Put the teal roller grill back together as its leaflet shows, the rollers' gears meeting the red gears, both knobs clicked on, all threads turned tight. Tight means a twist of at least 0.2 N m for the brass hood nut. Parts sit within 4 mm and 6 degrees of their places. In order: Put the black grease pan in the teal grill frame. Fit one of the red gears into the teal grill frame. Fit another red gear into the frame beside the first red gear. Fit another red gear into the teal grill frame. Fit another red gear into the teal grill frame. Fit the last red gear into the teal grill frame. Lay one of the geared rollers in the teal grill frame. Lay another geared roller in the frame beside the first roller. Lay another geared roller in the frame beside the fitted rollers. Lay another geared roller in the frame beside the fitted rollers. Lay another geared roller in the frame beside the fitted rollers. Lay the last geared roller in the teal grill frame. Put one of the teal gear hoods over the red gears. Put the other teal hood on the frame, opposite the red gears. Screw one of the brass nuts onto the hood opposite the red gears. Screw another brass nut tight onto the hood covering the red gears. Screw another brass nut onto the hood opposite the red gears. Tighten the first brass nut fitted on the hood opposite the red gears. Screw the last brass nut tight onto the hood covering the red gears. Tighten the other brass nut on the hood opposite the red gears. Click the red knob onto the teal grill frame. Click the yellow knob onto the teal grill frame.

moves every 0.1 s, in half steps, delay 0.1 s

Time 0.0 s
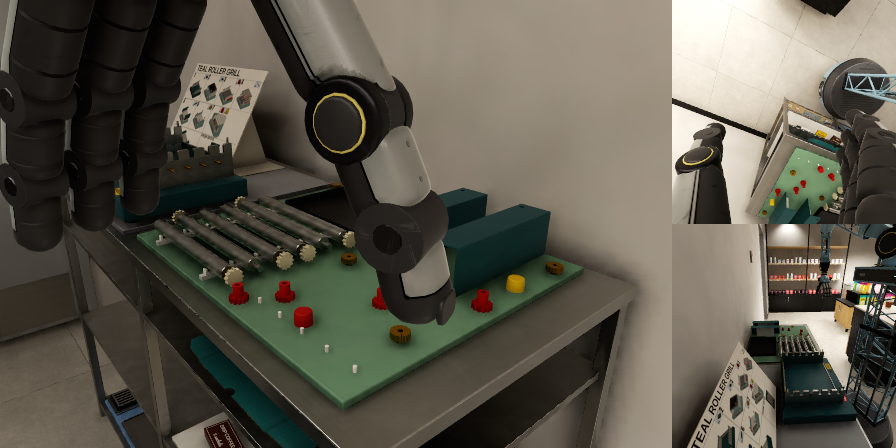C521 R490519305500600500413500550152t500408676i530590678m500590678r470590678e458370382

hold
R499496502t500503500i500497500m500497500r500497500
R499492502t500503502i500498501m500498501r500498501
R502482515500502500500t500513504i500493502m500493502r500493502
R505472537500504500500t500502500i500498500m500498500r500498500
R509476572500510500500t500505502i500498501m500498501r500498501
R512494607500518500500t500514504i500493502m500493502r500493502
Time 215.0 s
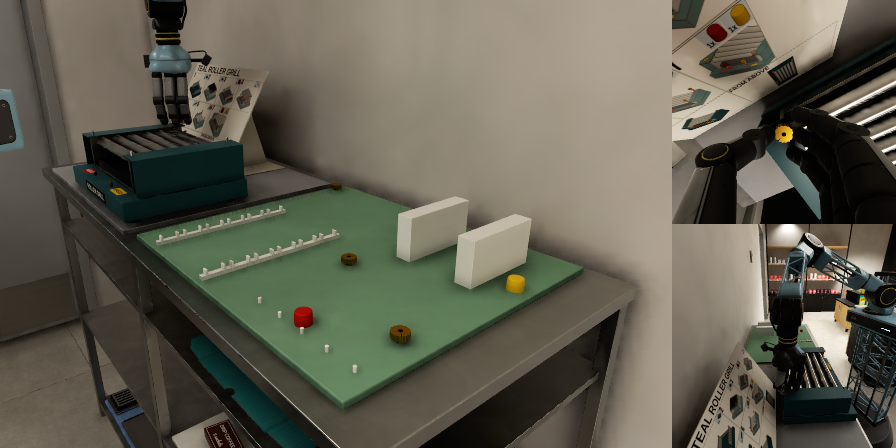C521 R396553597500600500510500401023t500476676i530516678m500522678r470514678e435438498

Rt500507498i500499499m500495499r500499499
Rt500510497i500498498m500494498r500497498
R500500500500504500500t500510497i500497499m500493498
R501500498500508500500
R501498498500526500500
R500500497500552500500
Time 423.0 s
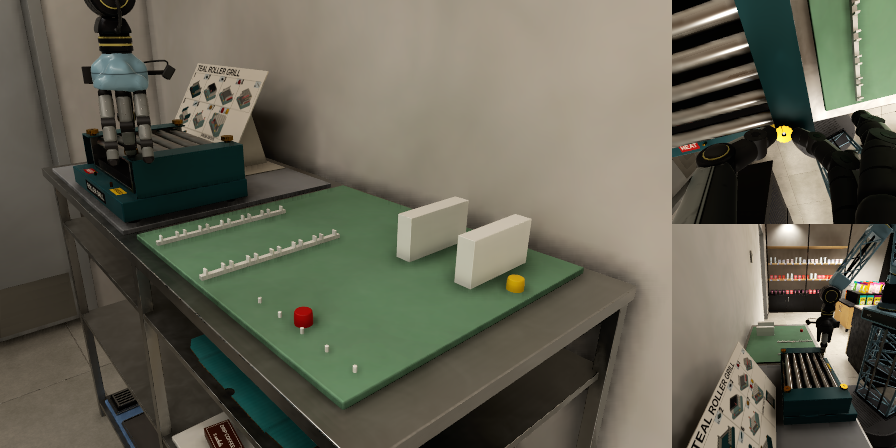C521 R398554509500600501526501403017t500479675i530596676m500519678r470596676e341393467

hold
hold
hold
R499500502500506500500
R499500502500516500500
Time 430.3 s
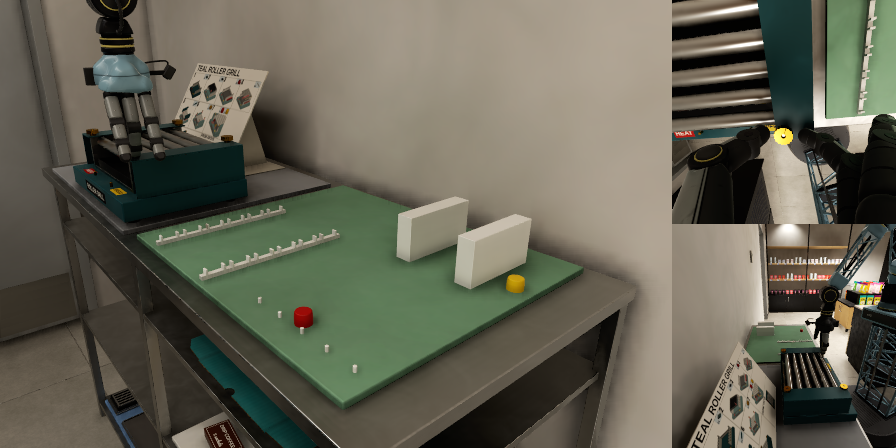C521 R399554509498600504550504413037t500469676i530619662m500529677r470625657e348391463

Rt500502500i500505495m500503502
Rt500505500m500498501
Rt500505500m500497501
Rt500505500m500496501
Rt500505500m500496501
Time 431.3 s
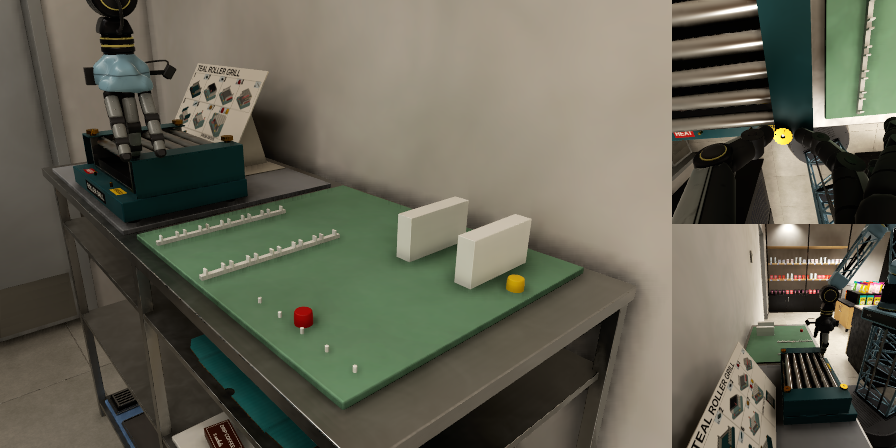C521 R399554509498600504550504413025t500474676i530624657m500523678r470625657e348391463

Rm500496501
hold
Rm500495500
Rm500499500
Rt500511496i500497503m500485494r500497503
Rt500522492i500494505m500470486r500493506
Rt500529487i500493506m500460478r500493506
R499502502502510501500i500492506r500492506
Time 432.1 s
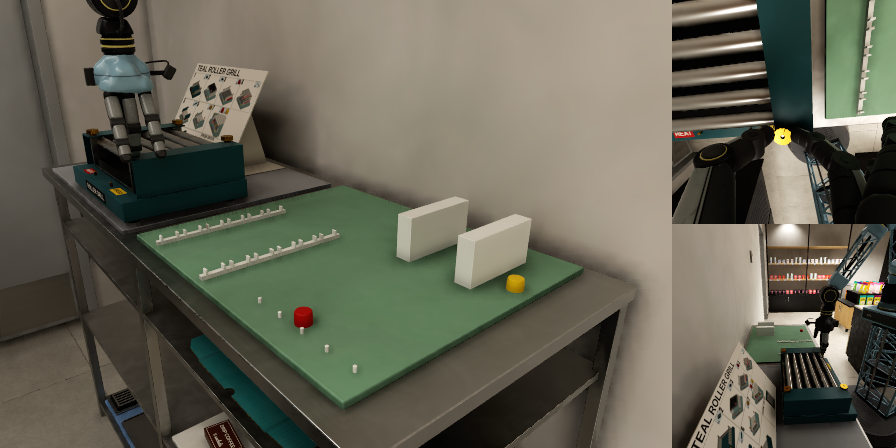C521 R399554509498600504550504413018t500476675i530621660m500518677r470621661e348391463

R497502500502524501500i500492506r500492506
R497502500500552500500i500492506r500492506
R496502499499572502500i500492505r500492505
R490502499499562502500t500524489i500492505r500492505
R490504499500540500500t500522491i500492505r500492505
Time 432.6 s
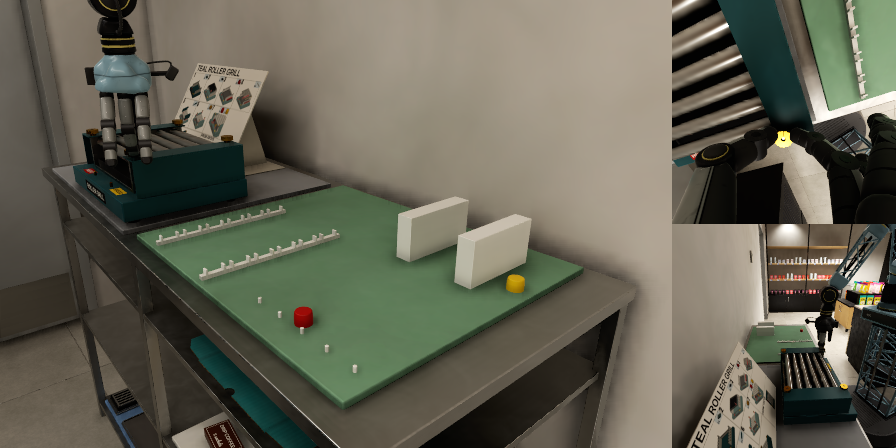C521 R400554509499600505515505401013t500480674i530609668m500517677r470609669e343392465

Ri500492505r500492505
R489504501499508502500i500492504
Ri500493504
Ri500494503m500461478
Rt500516494i500497501m500469485
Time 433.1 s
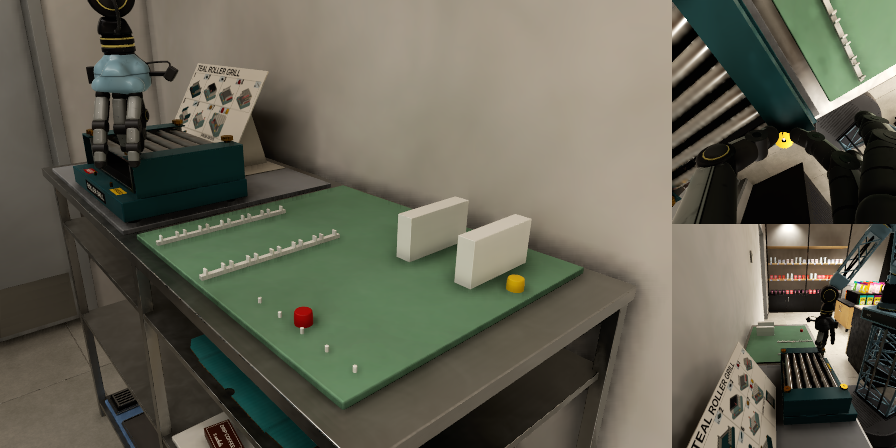C521 R400554509500600505504505400013t500481673i530598675m500518677r470600675e342393466

R487504499t500505498i500501499m500489496
R487502499t500499500i500504498m500499500r500501500
Rm500500499
R489504501499500502500i500502499m500500499
R494502500500492500500t500500499r500499500
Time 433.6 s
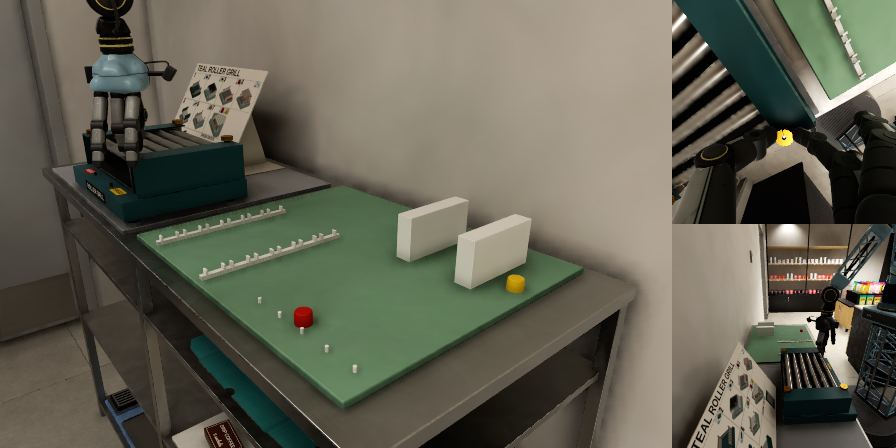C521 R399554509500600505504505400020t500479674i530599674m500522678r470601674e341393466

R497502500500480500500t500498500m500500499
R500502500500458500500t500492501i500508495m500505500r500508495
R500502500500444500500t500489501i500515491m500507500r500517489
R502502501500456500500t500488502i500516490m500508501r500518488
R500504500500478500500t500495501i500513491m500508501r500515489
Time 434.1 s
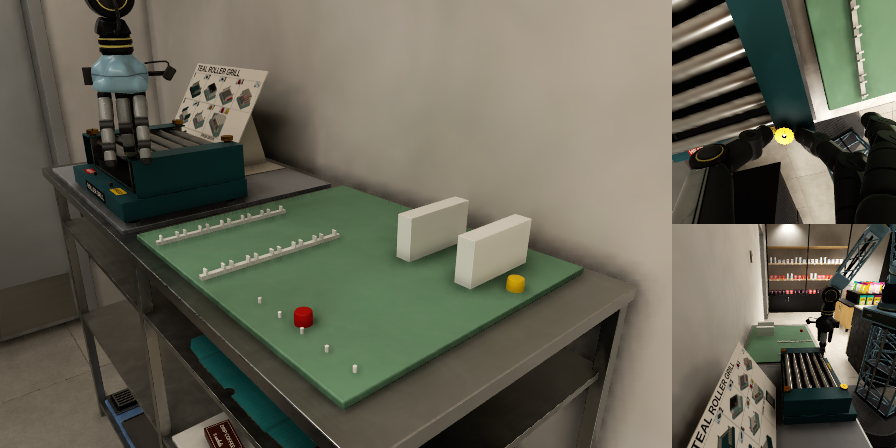C521 R398554509499600504537505407033t500469675i530612667m500526677r470614666e346391464

R500504500500492500500t500499501i500511492m500507501
Ri500508493m500507502r500506495
Ri500506495m500507502r500504496
Rt500501500
Rt500501500m500505502r500502498
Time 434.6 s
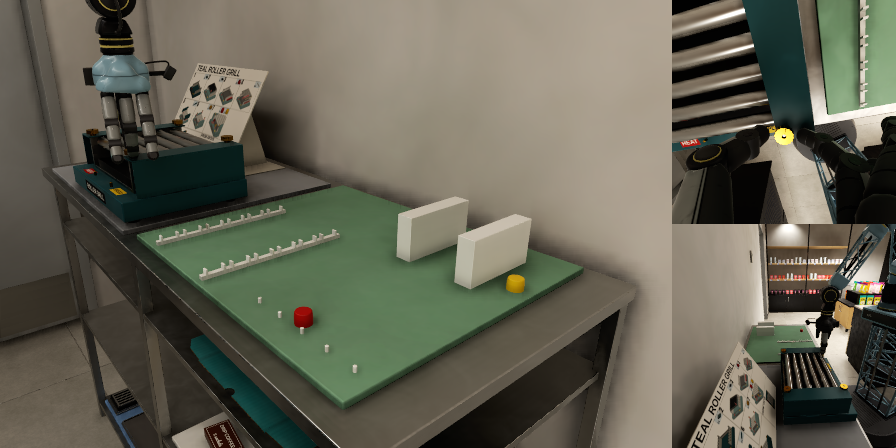C521 R398554509499600504541504409036t500468676i530624657m500528676r470623658e346391464

Rt500505500m500499502
hold
Rm500498501
Rt500504500m500497501
Rt500504500m500497501
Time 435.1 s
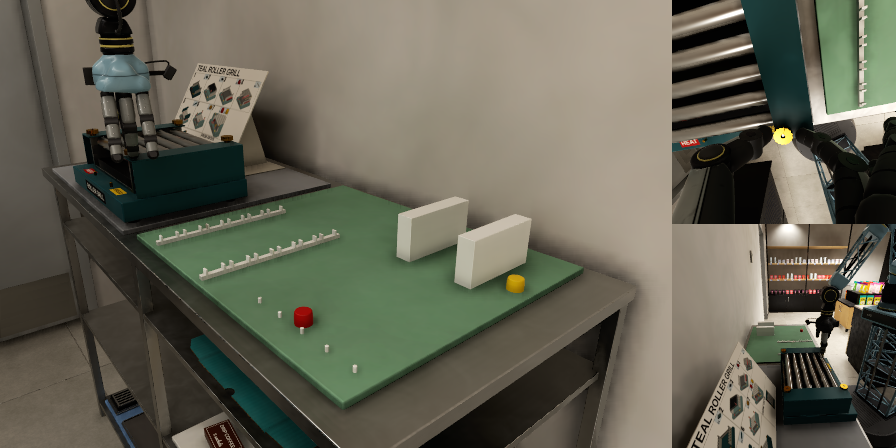C521 R399554509499600504540504409028t500474676i530624657m500525677r470625657e346391464

Rt500504500m500497501
Rt500499500m500496501
Rt500499500
Rm500496501
Rm500496500
Rm500495500
hold
Rt500501500m500500501
Rt500511497i500497503m500485495r500497503
Rt500521492i500494505m500471486r500493506
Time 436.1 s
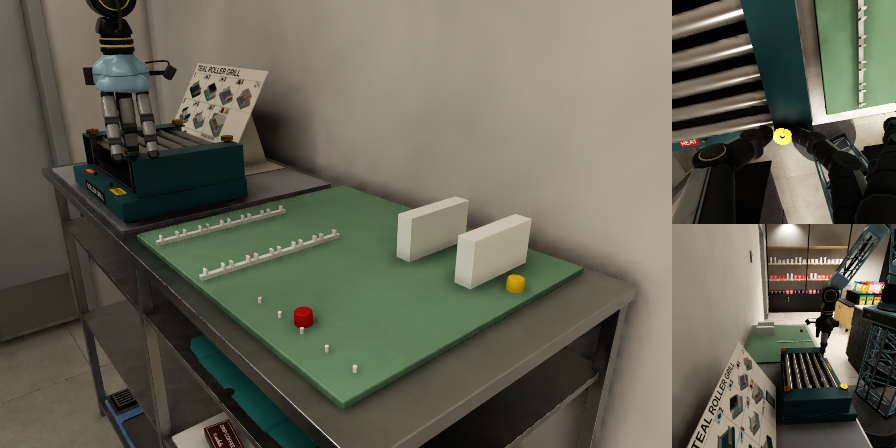C521 R399554509499600504540504409023t500473676i530624657m500520678r470625657e346391464

R499504502502502501500t500528488i500493506m500460478r500493506
R499502502502510501500i500492506r500492506
R497502500502524501500i500492506r500492506
R496502502500552500500i500492506r500492506
R494502500500572500500i500492505r500492505
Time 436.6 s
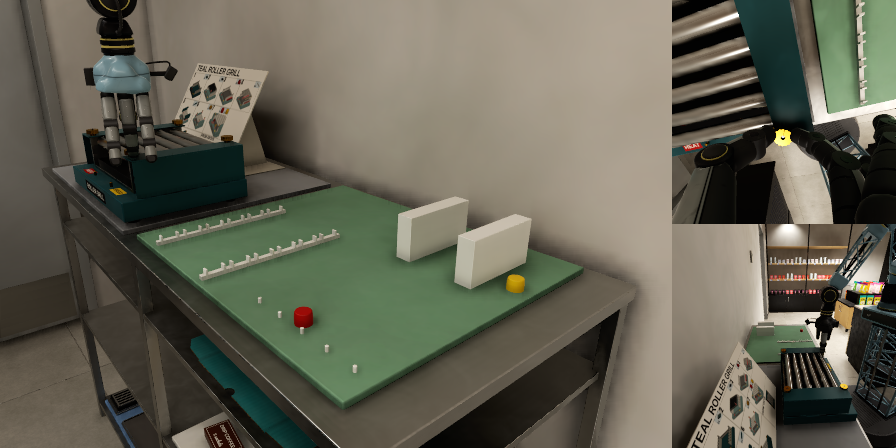C521 R399554509499600505530505405016t500478675i530614665m500518677r470614666e345392465

R492502501500562500500i500492505m500461479r500492505
R490502502499540502500i500492505m500462479r500492505
Ri500492505r500492505
R490504502500508500500i500492504m500461479r500493504
R487504502
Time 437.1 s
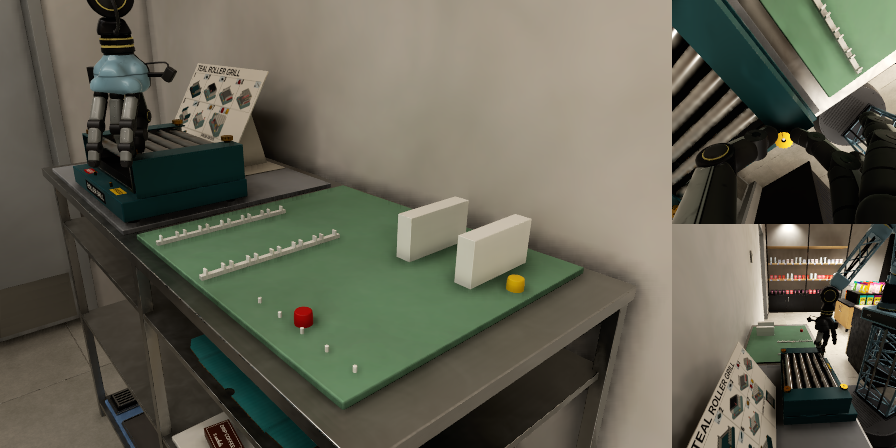C521 R400554509501600504494505400014t500480674i530602673m500518677r470602673e340393467

Ri500495502
R487504502t500517493m500470485
R487502502t500506498i500501500m500489496r500501500
Rt500499500i500502499m500499500
Rm500499500
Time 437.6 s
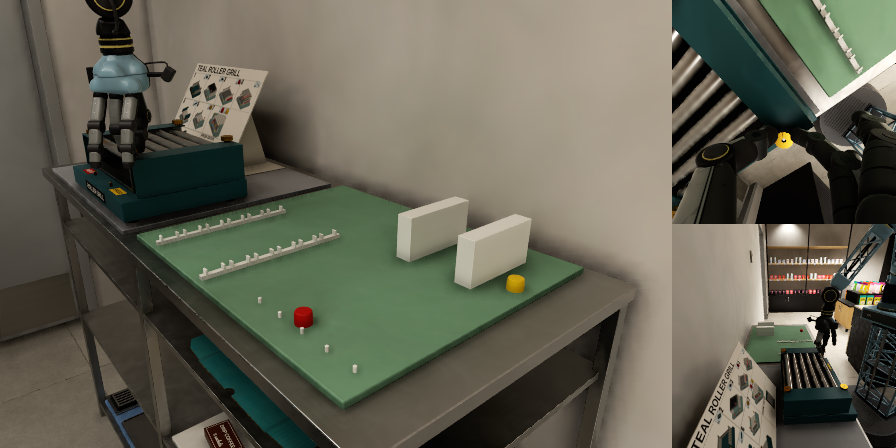C521 R400554509501600505494505400016t500479674i530597675m500519677r470600675e340393467

R490502502500502503500t500499500m500499500
R493502502500494503500m500499500
R496502502500482500500t500498500i500501500m500501500
R499502502500460500500t500492500i500509495m500506499r500508495
R500500500500442500500t500490501i500515491m500508500r500511493
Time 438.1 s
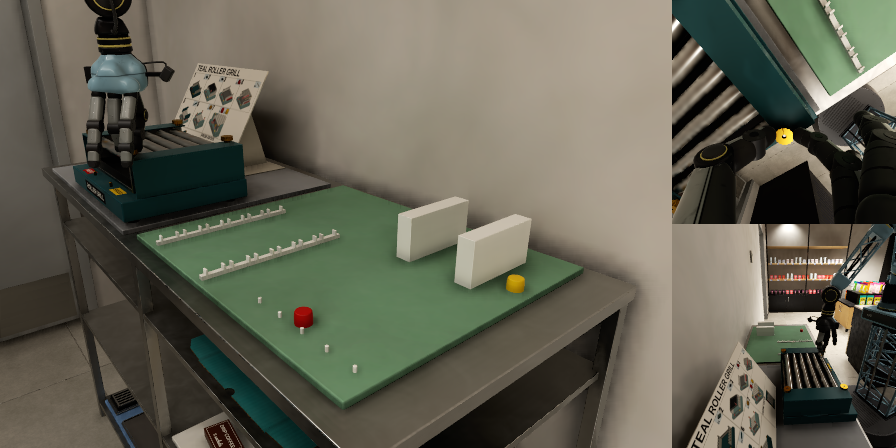C521 R398554509500600505503505400022t500477674i530599674m500522678r470600675e341392466

R503500500502434501500t500492501i500516490m500508500r500519487
R501500498502438501500t500497501i500515490m500507501r500516488
R500502500500458500500i500512491
R500504500500480500500i500508493m500504501r500505495
Ri500505496r500505496
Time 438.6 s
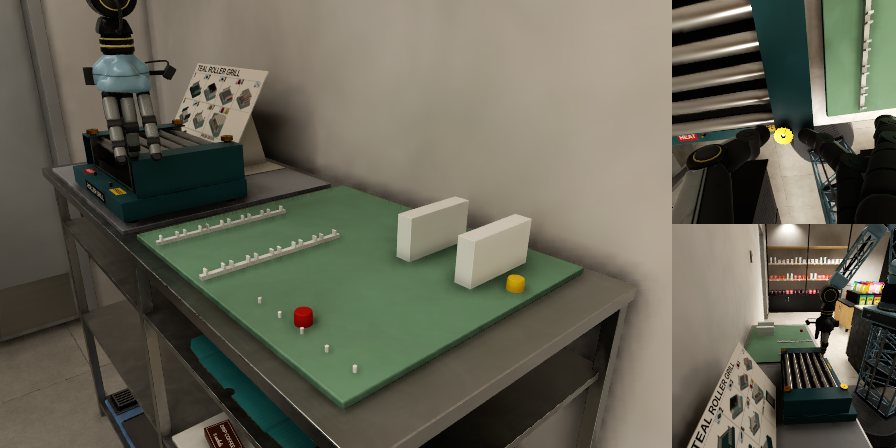C521 R399554509498600504549504413038t500469675i530621660m500530677r470619662e348391463

Rr500503497
Rm500503502r500506494
Rr500505496
Rt500501501m500502502
Rt500504500m500498501
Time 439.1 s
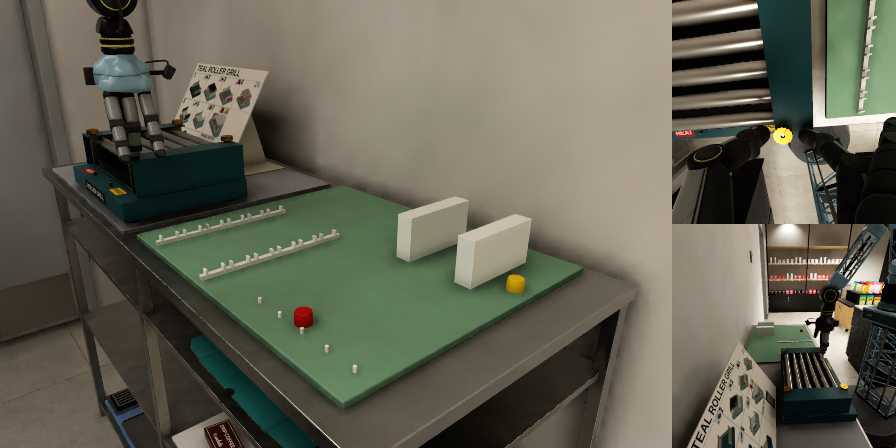C521 R399554509498600504550504413037t500469676i530625657m500530677r470621661e348391463

Rt500505500m500496501r500504496
Rt500505500
Rt500505500m500496500
Rt500502500m500495500
R499506502t500499500
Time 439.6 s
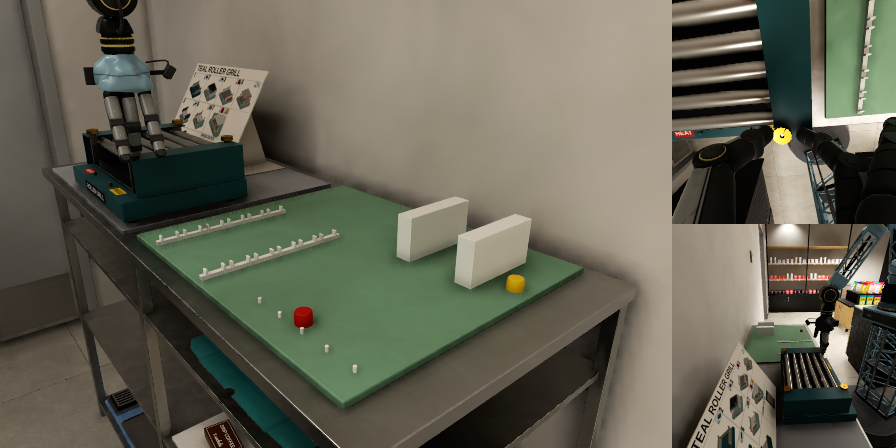C521 R399554509498600504550504413028t500474676i530624657m500526678r470621661e348391463

Rt500499500m500496501
Rm500496501
hold
Rm500495500
Rm500495500
hold
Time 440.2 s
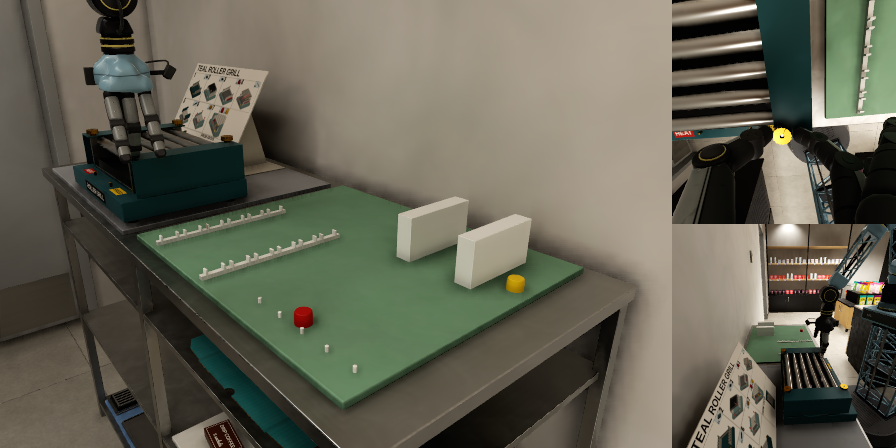C521 R399554509498600504550504413024t500473676i530624657m500521678r470621661e348391463

Rm500496501
Rt500506498m500493498r500504497
Rt500517494i500497503m500478491r500501499
Rt500526489i500493506m500465481r500496503
Rt500528488i500491507m500462479r500492506
Ri500490508m500461478r500492506
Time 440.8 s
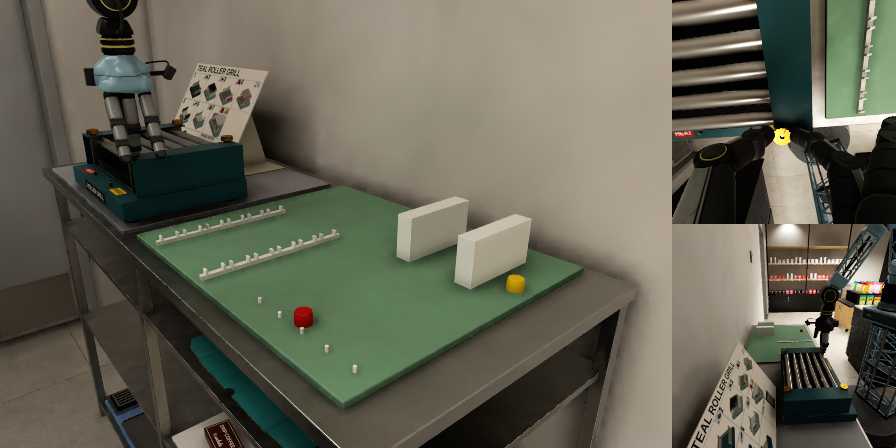C521 R399554509498600504550505413017t500476675i530619662m500517677r470620661e348391463

R499502502500508500500i500493505r500492506
R499502502500520500500i500496502r500492505
R497502500500544500500i500498501r500492505
R497502500500562500500r500492505
R496502502500554500500i500503498r500492505
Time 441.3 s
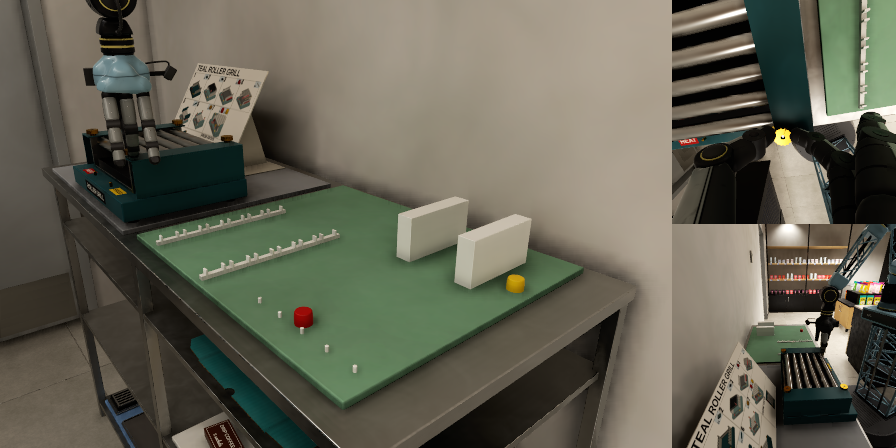C521 R399554509499600505532505405016t500477675i530604673m500517677r470607670e345392465

R492502501500532503500t500524489r500492505
R490504499500514503500
R490504499
hold
Rt500522491
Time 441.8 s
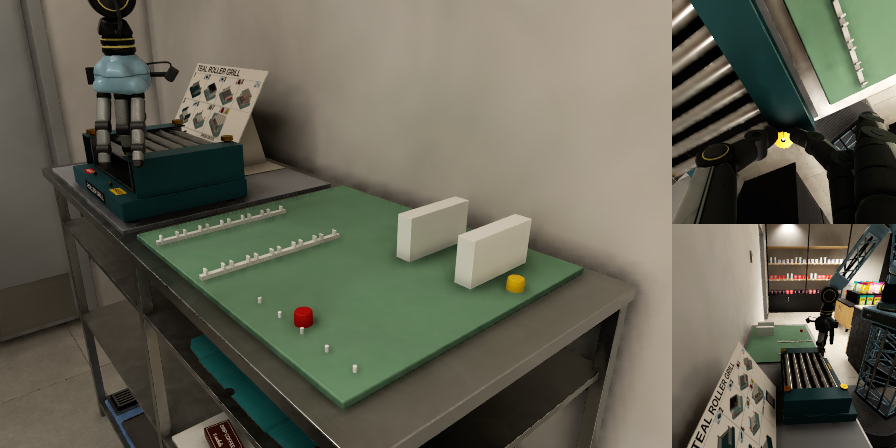C521 R400554509499600505513505401013t500480674i530604673m500517677r470598675e344392465

Rt500517493i500503498m500470485
Rt500506498i500501499m500489496
R489502501t500499500i500501500m500500501
Rm500501500
R490502499t500499500i500502499
hold
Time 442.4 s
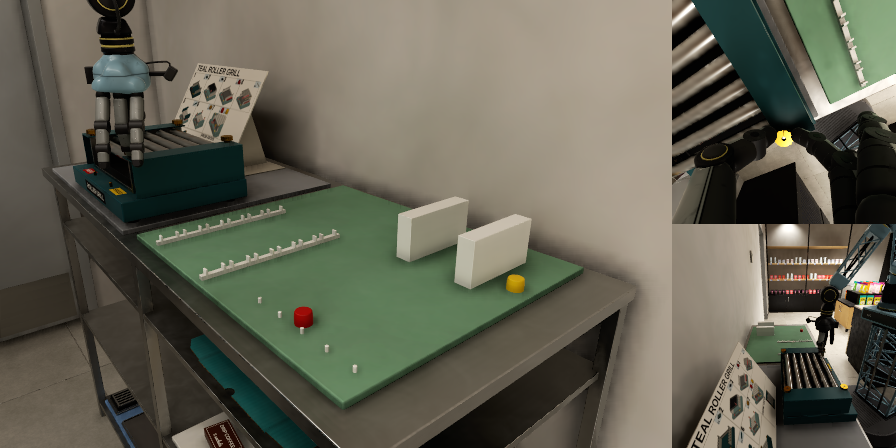C521 R399554509499600505513505401019t500478674i530604673m500521678r470598675e343392465

Rt500497500i500501500m500501500r500502499
R496502499500502500500t500492501i500507495m500507500r500510494
R497500500t500489501i500509494m500509500r500515491
R497492500i500515489m500510500r500515490
R499482502t500496501i500512491m500508501r500513490
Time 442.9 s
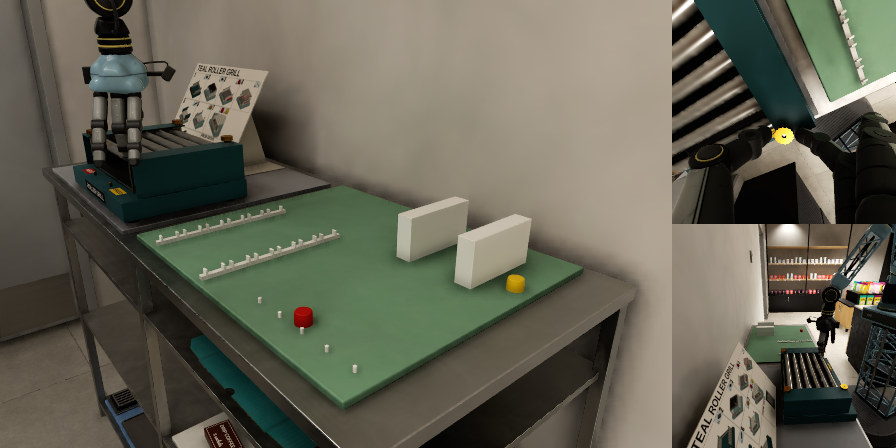C521 R398554509499600505512505401036t500469675i530612668m500529677r470611668e342392465

R497464503500494500500t500500501i500506495m500502501r500511491
R492452509498482499500i500505496m500499500r500510492
R483454522500464497500m500497500
R472468534500446497500t500501500i500506495
R469482542498436499500i500505496
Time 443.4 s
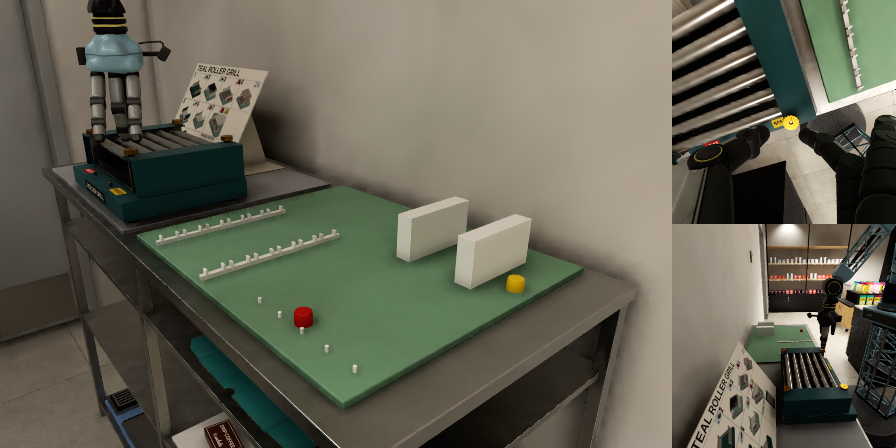C521 R395544513500600505535504407038t500468676i530620661m500530678r470625657e339387459

R466492542497432497500i500505496
R467496540500430497500
R467496538500428497500
R474496536500430497500i500502498
R474496533498430499500
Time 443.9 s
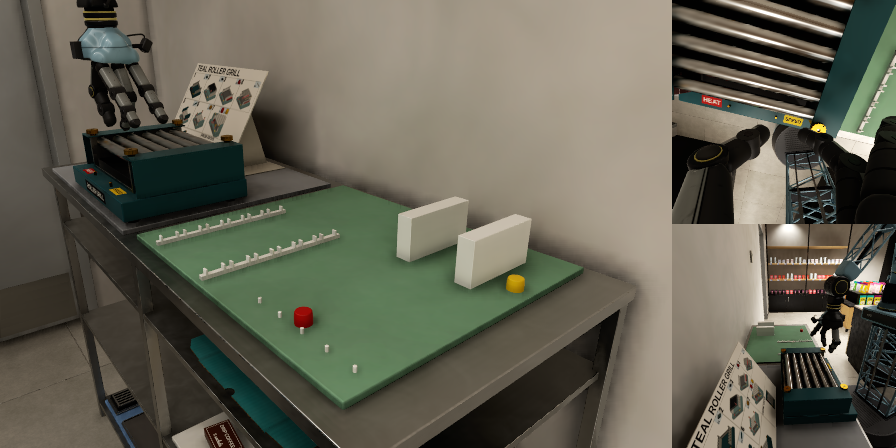C521 R386542524500600503587501451037t500469676i530623659m500529678r470625657e340387459

R474498533498430499500
R474496533498430499500i500503497
R475498531498430499500
R476496530498430499500
R476498530498430499500
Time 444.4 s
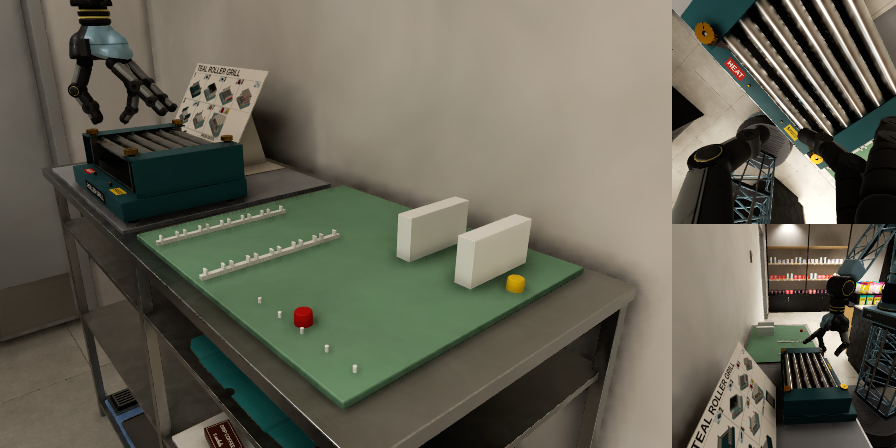C521 R380542531501600501600499507037t500469676i530622659m500529678r470625657e343388460

R476496530498430499500
R475498529498430499500
R476498530498430499500
R476498530498430499500
R476496530497430500500
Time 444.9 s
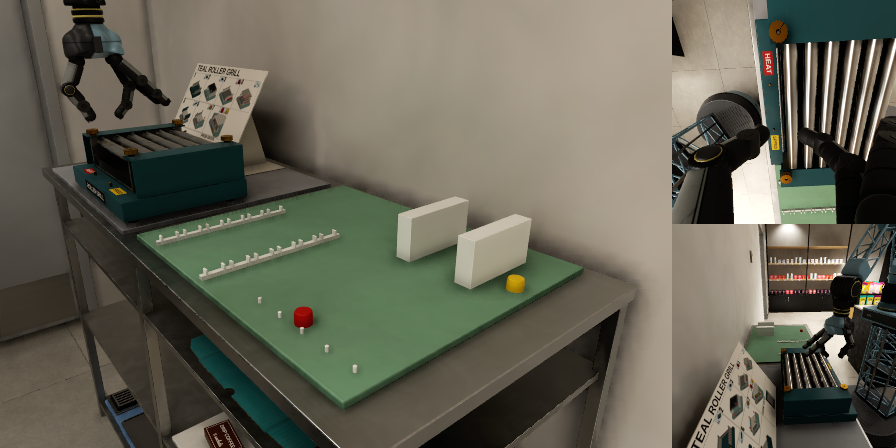C521 R374541539502600500576498565037t500469676i530622659m500529678r470625657e346390462

R476496530497430500500
R476496530497430500500
R476498530497430500500
R474498530497430500500
R475498531497430500500
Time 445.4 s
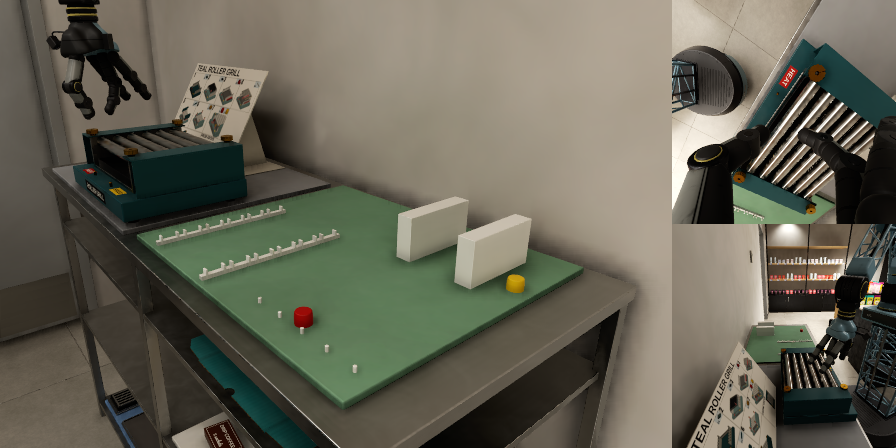C521 R367540547502600498522501597037t500469676i530622659m500529678r470625657e350392464

R474496533499430502500
R472496534499430502500
R472496534497430500500e508514518
R470496537497430500500e506516521
R467498540497430500500
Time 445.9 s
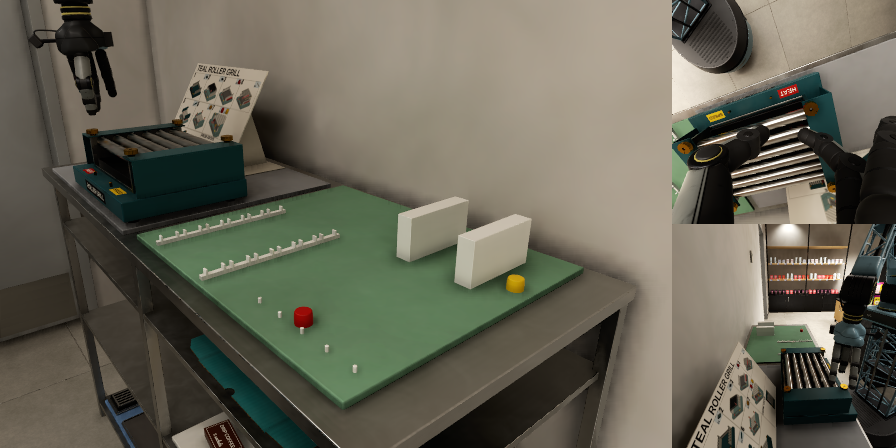C521 R360539556503600498460503591037t500469676i530622659m500529678r470625657e353396469

R470508537497432500500
R474516536497436500500
R480528525499448502500
R488534514499464502500
R496528505499480502500
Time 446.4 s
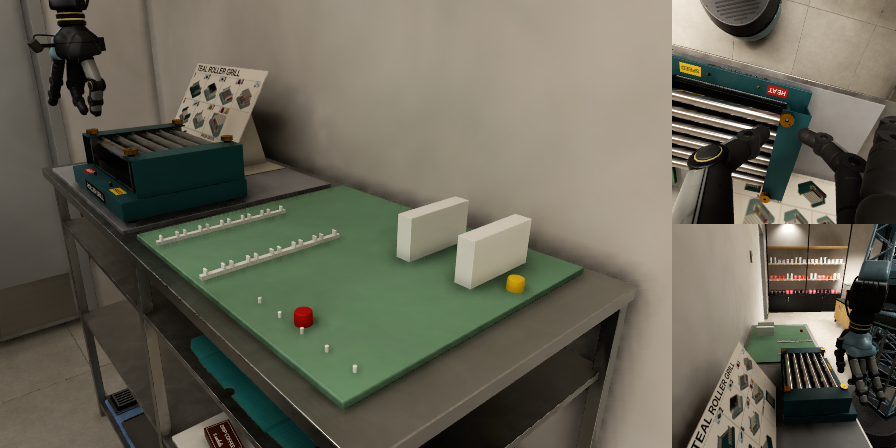C521 R354545564504600497420505560037t500469676i530622659m500529678r470625657e357403475

R500514503
R500504500
hold
hold
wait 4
R498504499
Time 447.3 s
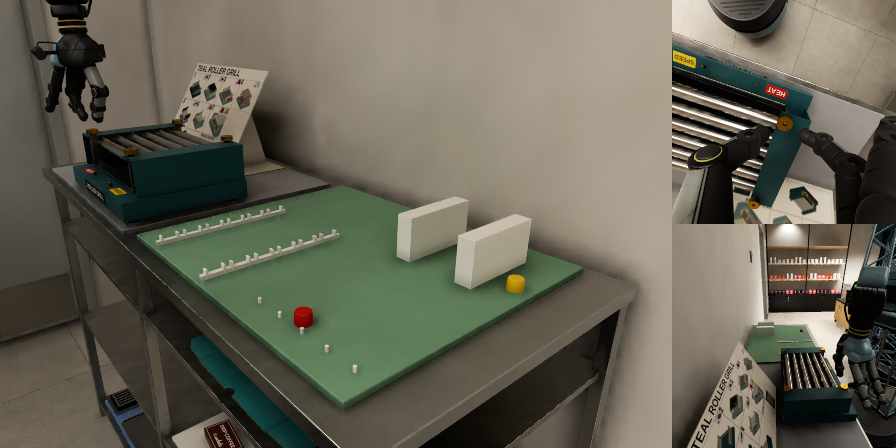C521 R354546564504600497418505558037t500469676i530622659m500529678r470625657e357404476

R498510499
R500522497
R500532497
R500534497
R500528500
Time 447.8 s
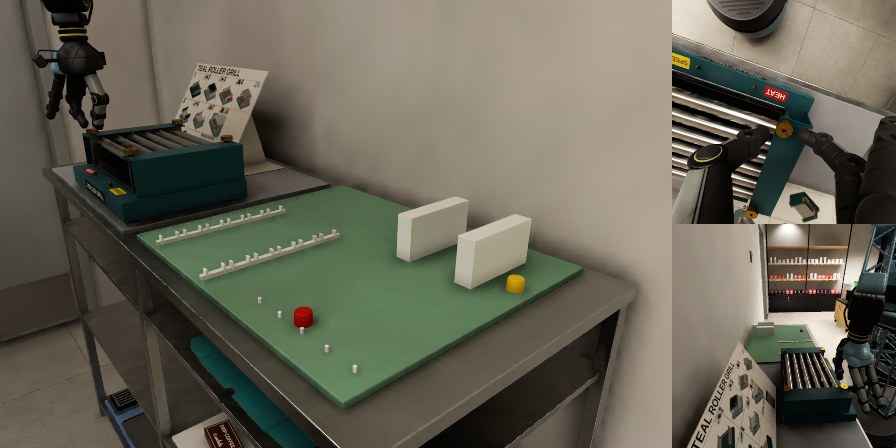C521 R353552563504600497418505558037t500469676i530622659m500529678r470625657e358406479

R500520500
hold
R501506498
Rm500501501
hold
Rm500502502
Rt500502500i500502498m500501502
Rt500506500m500497501
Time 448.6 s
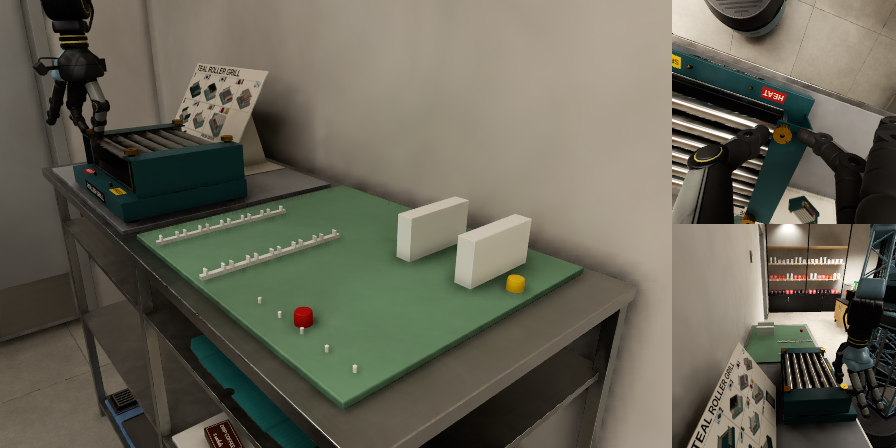C521 R353554564503600498418504558035t500469676i530622659m500528677r470625657e358407480

Rm500496501
Rt500506500i500503497
Rt500501500m500496501
Rm500495500
Rm500495500
